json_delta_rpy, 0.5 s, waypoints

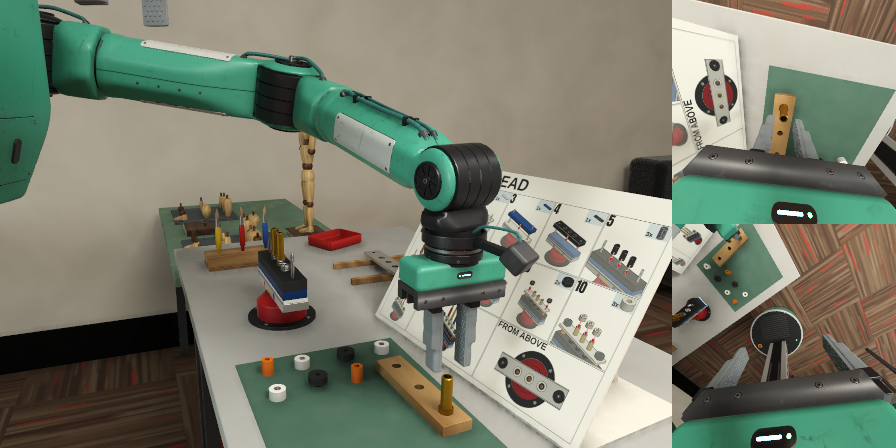R 396 -154 453, 0 0 -100, 0 -100 0, 110. L 681 -26 86, 0 0 -100, -92 -38 0, 28. Base. Camera 574 -592 381, -4 97 -24, 100 4 -1

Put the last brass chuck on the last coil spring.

{"right": {"position": {"x": 0.2, "y": 0.0, "z": -0.1}, "rotation": {"roll": -0.1, "pitch": 0.0, "yaw": 0.0}}, "left": {"position": {"x": -0.4, "y": 3.3, "z": -41.5}, "rotation": {"roll": -0.1, "pitch": 0.0, "yaw": 0.0}}, "base": {"forward": 0.0, "left": -0.1, "turn_left": 0.0}}
